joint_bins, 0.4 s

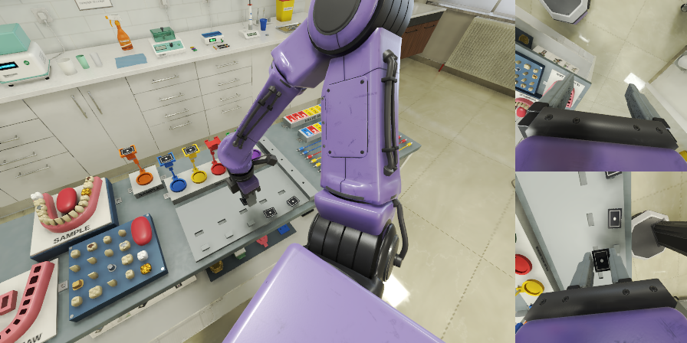R joints 159 26 -10 132 -41 -40 -32, 353 -352 93, -6 -10 -99, -94 35 2, 30. L joints 161 -17 -50 107 52 -89 -29, 378 447 343, 0 0 -100, 0 100 0, 94. Torso joints 826. Base. Head -53 48. Camera 96 -63 650, 40 -53 -75, -80 -61 0

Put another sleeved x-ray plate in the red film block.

110 118 154 63 177 53 128 77 128 128 128 129 128 129 127 255 129 128 128 128 128 128
